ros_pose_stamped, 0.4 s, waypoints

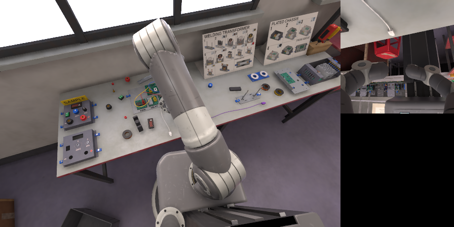R 424 74 122, -70 11 -70, -20 -98 5, 24, tips 0 -25 158, 30 125 157, 0 23 160, -30 123 158. Base. Camera 6 148 853, 49 -7 -87, -13 -99 0
pose: {position: {x: 0.4240, y: 0.0743, z: 0.1222}, orientation: {x: -0.917, y: 0.105, z: 0.385, w: 0.015}}
gripper: {position: 0.0244}
thumb: {thumb_x: 0.0000, thumb_y: -0.0249, thumb_z: 0.1583}
index: {index_x: 0.0303, index_y: 0.1247, index_z: 0.1570}
middle: {middle_x: 0.0000, middle_y: 0.0228, middle_z: 0.1598}
ring: {ring_x: -0.0303, ring_y: 0.1232, ring_z: 0.1584}
base: {forward: 0.0000, left: 0.0000, turn_left: 0.000}

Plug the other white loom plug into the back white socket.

pose: {position: {x: 0.3660, y: 0.1006, z: 0.0642}, orientation: {x: -0.924, y: -0.023, z: 0.378, w: -0.053}}
gripper: {position: 0.0253}
thumb: {thumb_x: 0.0000, thumb_y: -0.0248, thumb_z: 0.1584}
index: {index_x: 0.0303, index_y: 0.1241, index_z: 0.1576}
middle: {middle_x: 0.0000, middle_y: 0.0229, middle_z: 0.1597}
ring: {ring_x: -0.0303, ring_y: 0.1252, ring_z: 0.1565}
